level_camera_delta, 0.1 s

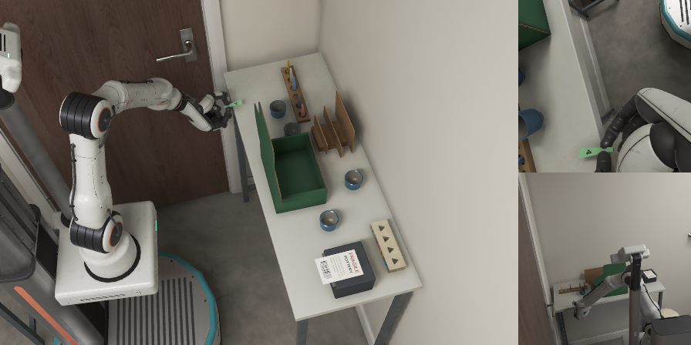R -157 1524 1274, 72 25 65, 6 91 -41, 0, tips 24 52 154, 27 77 157, 9 61 98, -14 57 87, -30 57 78. Base. Camera 1541, -3 84 55, 100 4 0

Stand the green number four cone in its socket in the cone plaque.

R500496500500500500500t501504498i501496498m500500498r500501498l500501498 B500500500
